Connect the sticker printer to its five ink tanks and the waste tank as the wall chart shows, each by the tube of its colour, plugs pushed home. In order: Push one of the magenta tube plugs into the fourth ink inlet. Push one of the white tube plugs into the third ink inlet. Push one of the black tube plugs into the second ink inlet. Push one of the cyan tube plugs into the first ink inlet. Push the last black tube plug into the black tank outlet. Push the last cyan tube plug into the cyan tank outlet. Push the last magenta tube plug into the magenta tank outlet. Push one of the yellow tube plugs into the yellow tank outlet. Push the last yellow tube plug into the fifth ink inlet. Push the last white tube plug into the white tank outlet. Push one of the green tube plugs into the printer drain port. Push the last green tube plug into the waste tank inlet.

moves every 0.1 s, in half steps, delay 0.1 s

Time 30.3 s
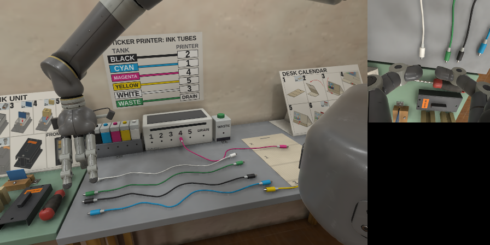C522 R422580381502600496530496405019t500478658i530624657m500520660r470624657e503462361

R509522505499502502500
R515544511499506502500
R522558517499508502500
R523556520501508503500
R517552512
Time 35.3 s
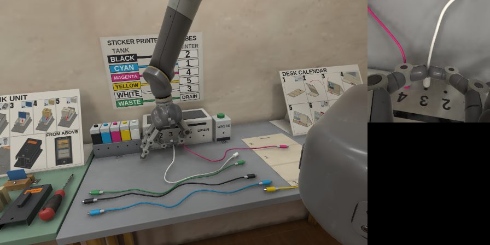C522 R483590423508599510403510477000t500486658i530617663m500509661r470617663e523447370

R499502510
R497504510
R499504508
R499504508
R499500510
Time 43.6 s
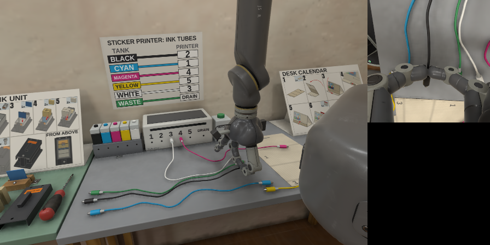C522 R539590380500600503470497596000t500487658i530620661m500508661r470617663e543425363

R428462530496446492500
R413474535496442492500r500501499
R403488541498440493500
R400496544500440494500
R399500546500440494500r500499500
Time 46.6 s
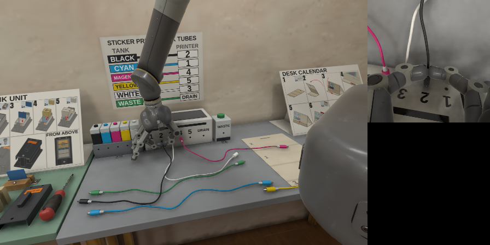C522 R474591423507598516404511475000t500487658i530612667m500508661r470613666e516449366

R498500512t500504497i500499501m500493496r500498501
R496498511500496500500t500505497i500499501m500492496r500498502
R496498511500494500500i500499500m500491495
R496496511500494500500i500501499r500499501
R494496511500494500500t500507496i500501499m500490494
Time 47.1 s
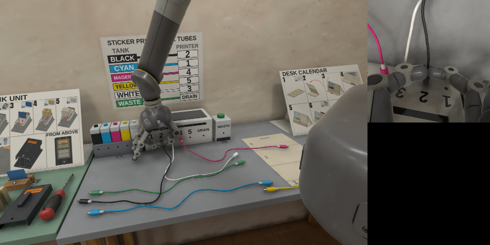C522 R473591424507599516404511473000t500486659i530611668m500508660r470611668e516450367

R494494513499494502500i500499500m500489494
R493494515499494502500t500508495i500498501m500489493
R493494517502496501500i500498501m500488493
R492494518t500509494i500499501m500487492r500499500
R492494518
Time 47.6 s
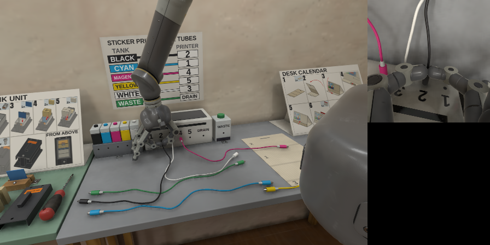C522 R473591424506599515406511469000t500486659i530610668m500508660r470610668e517451368

R495494517t500510494i500498502m500486492r500498501
Ri500497502m500485491r500498501
Rt500511493i500497502m500484490r500497502
hold
Rt500512492i500498501m500483489r500497502
hold
R500496506t500508494i500504497m500489492r500504498
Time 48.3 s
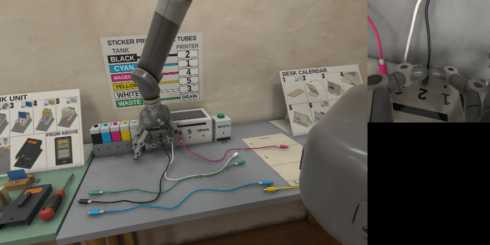C522 R472591425506599515406511469000t500486659i530606671m500508660r470606671e517451368

R503498499502500501500t500499497i500513491m500502497r500513492
Rt500493499i500516489m500511500r500518487
R503498499t500491499i500514489m500512500
Ri500508493m500511501
Rt500496500i500503497m500505500r500505496
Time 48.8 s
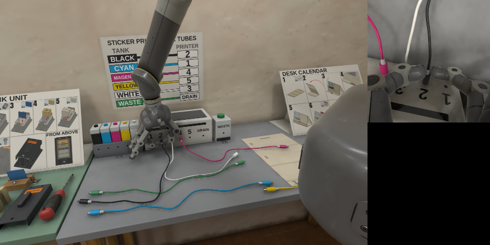C522 R473591425506599516405511469011t500482658i530622660m500516660r470620661e517450367

R499498497t500499500i500505496m500501500
R497484489500494500500r500505496
R495468475497486501500i500504496r500502498
R486462458496474501500i500501499
R475466442496464501500r500501499
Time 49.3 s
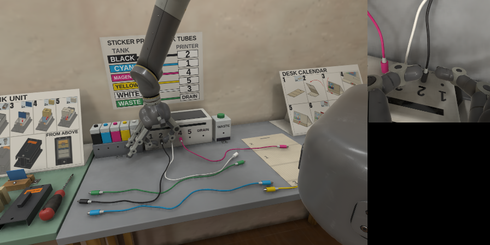C522 R472587423505599516407510464019t500478658i530625657m500520660r470624658e518447366

R460474420493454502500
R451480403491450501500r500503497
R449486396492450499500
R448492391492450499500
R447498389492452499500r500503497
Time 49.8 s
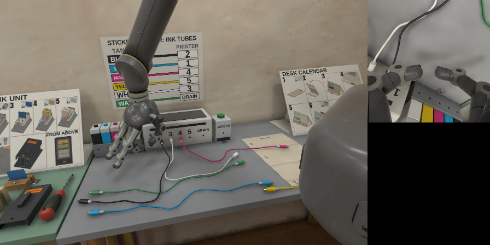C522 R461580400498599510431506428019t500478658i530625657m500520660r470623659e520438361

R447498389492454499500
R447498389492454498500
R449500389492452498500
R452502393492454498500
R454500401494454498500
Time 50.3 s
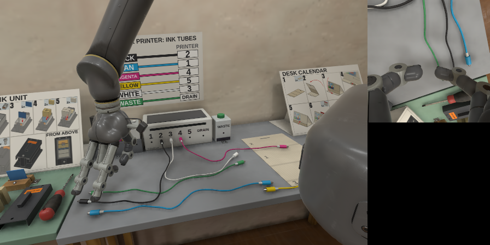C522 R447580368497600502471501404019t500478658i530625657m500520660r470622659e514437355

R460500416495458496500
R469500431495462496500
R478500455494470498500
R488500477496480499500
R497500491498488499500
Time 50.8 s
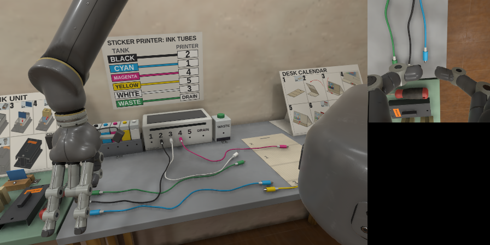C522 R438580347500600497508497400019t500478658i530625657m500520660r470622659e507440351

hold
hold
hold
R505522506500504500500
R512544510
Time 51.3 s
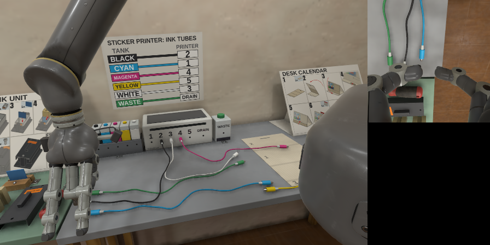C522 R437580346500600496514496401019t500478658i530625657m500520660r470622659e507441351

R519556514500506500500
R520556515500508500500
R517552512
R507544504
R502532501
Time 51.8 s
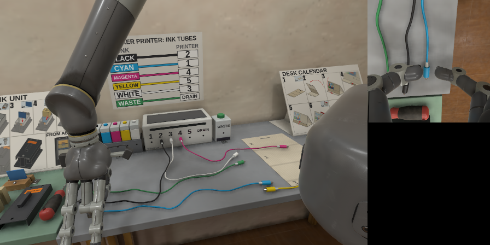C522 R441594349501600496508496400019t500478658i530625657m500520660r470622659e504449354

R500522500t500504500m500496500r500502498
R502514501t500505500
Rm500495500
R500502500t500504500m500495500r500503497
R501500498500502500500t500503500m500495500
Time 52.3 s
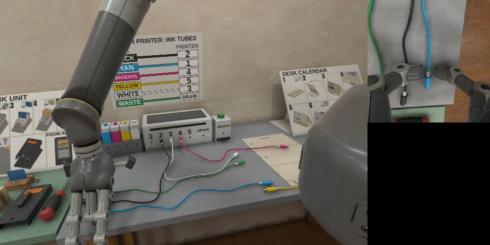C522 R442600350501600496508496400011t500482658i530625657m500516660r470621660e502452354

Rt500503500m500495500
R500500500t500504500m500495500
Rt500504500m500495500
Rt500504500m500495500
Rt500503498i500499501m500495497r500503497
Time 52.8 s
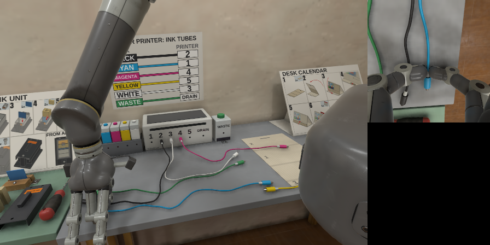C522 R442600349501600496508496400001t500486658i530625657m500510660r470621661e502453354

Rt500503498i500497503m500494497r500502498
Rt500504498i500496503r500501499
Rr500501499
Ri500498502
R500496500i500497503
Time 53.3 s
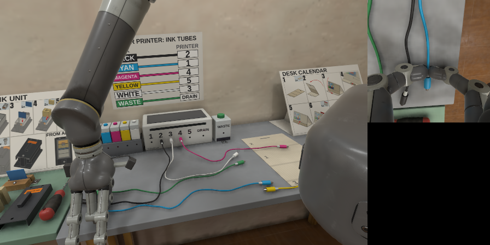C522 R442600349501600496508496400000t500487658i530620660m500509660r470619662e502452354

R500486500
R498474499i500499500r500502498
R492458498502506501500
R484444497502514501500
R466432494501526503500
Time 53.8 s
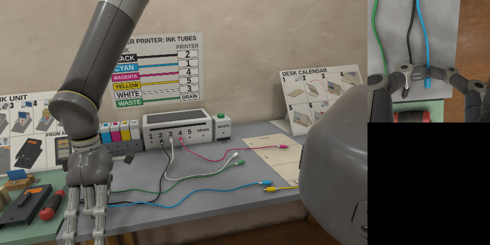C522 R441594349500600497506497400000t500487658i530616664m500509660r470616664e503448353

R460430494503538503500
R471442499506550502500
R495458515508558502500
R529478549508560502500
R554492580506556502500
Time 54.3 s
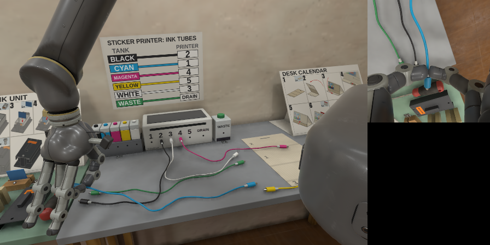C522 R434578350497600502466501406000t500487658i530614666m500509660r470615665e504437344

R566500596506552500500
R567500601506546500500
R564502602506542500500
R563508606505540497500
R558516609505540497500
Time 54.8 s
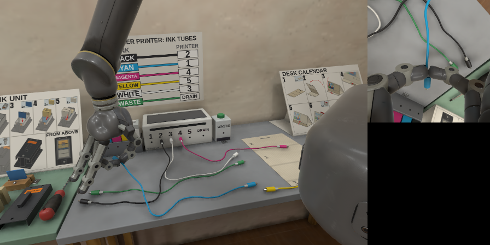C522 R451577375499600509426505433000t500487658i530614666m500509660r470615665e511433348

R550520606507538498500
R543524602507536498500e508534540
R532530596505532497500e504544541
R521536584503528499500e494548534
R511536564503522499500e490546526
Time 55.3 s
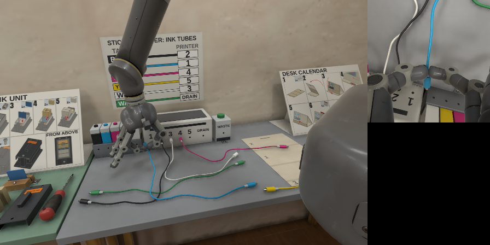C522 R464583404505599513407509463000t500487658i530614666m500509660r470615665e514441359

R504532545504516499500
R501526530504510499500
R498512514
R499502504
R500498500500500500500
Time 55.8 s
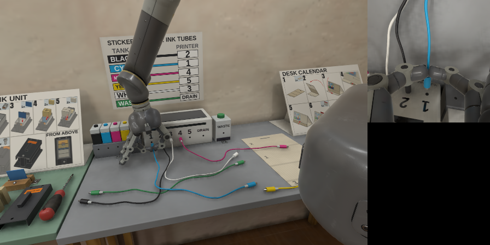C522 R465591416508599513403511477000t500487658i530614666m500509660r470615665e512451363

hold
hold
R500500500
R500498506496500501500
R499498510492500499500
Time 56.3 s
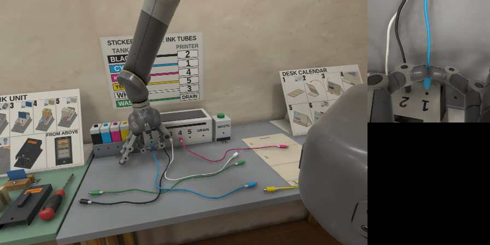C522 R465591416508599513403511477000t500487658i530614666m500509660r470615665e512451363

R498498512490500499500
R496498511490500499500
R498496514490500499500
R497498510
R498500508498500499500
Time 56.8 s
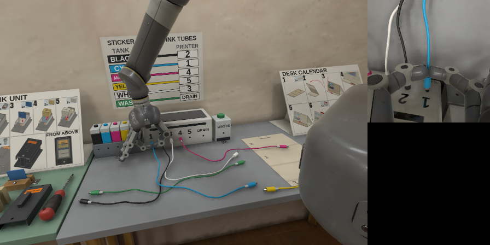C522 R464590419509599505403510476000t500487658i530614666m500509660r470615665e514456368

R498502508
R499506510
R501506511
R499502510
R497498510
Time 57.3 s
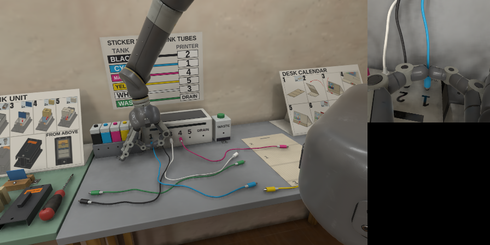C522 R464591421509599504404510476000t500487658i530614666m500508660r470615665e514458370

R495496509502496501500t500504497i500505496m500493496
R495494509504492501500m500492495r500504497
R495494509506492502500t500505497i500504497m500491495r500503497
R494494511506492502500
R494494513506492502500t500507496i500501499m500490494r500501499
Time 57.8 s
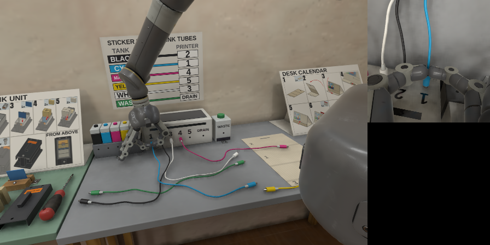C522 R463591422509599506405510472000t500487659i530616664m500509660r470617664e514458369

R494494513m500489494r500495503
R495494515504498501500t500508495i500499501m500488493r500493505
R495494517i500497502
R495494517t500509494m500487492r500495503
hold
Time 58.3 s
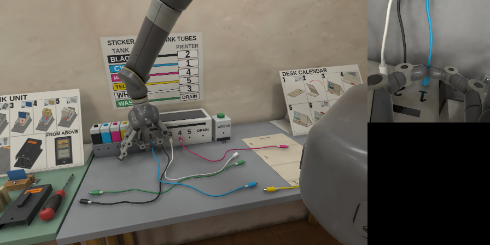C522 R462591423508599508405510469000t500486659i530617664m500508660r470612667e514458369

Ri500496502m500486491r500497502
Rt500510494i500495503m500485491r500498502
Rt500511493i500494504m500484490r500497502
Ri500494504r500497502
Rt500512492i500495503m500483489r500497502
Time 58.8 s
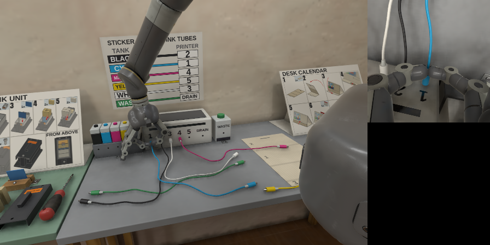C522 R462591424508599508405510469000t500487659i530609668m500508660r470608670e514458369

R498494508
R496492505t500513492i500497502m500481488r500497501
hold
R498494508t500514491i500497502m500480487r500497501
R497494510m500479486r500498501
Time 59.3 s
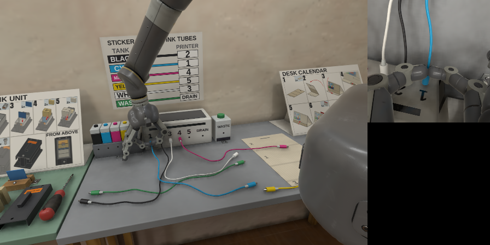C522 R462590424508599508405510469000t500487659i530604672m500508661r470602672e514458369

R496494511t500515490m500478485r500497502
R495494515
R495494515t500516489i500498501m500477484r500497502
R497494516
R497494516t500517488i500497501m500475482r500497502
hold
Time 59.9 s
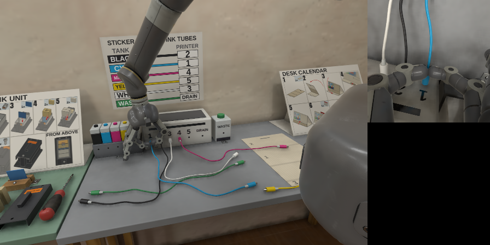C522 R462590424508599508406510469000t500487659i530601674m500508661r470600674e514459369

Ri500497501r500496501
Ri500496502r500498501
Rr500497501
R498492514
R499492510
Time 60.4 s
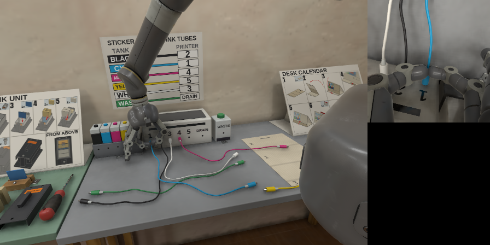C522 R462591424508599508406510469000t500487659i530595676m500508661r470597675e514459369

R499492508
hold
hold
R498492512
R498492514
R497492516
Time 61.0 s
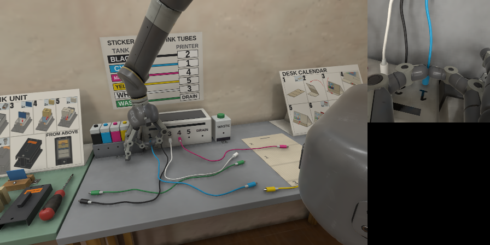C522 R462590424508599508406510468000t500487660i530595676m500508661r470596676e514459369

R496492518
R498492520
hold
hold
hold
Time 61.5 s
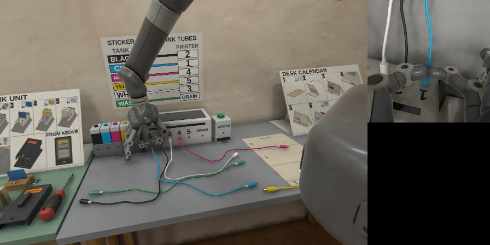C522 R462590425508599508406510468000t500487660i530595676m500508661r470596676e514459369

hold
R498492512
R499492508
R499490508
hold
R499490510
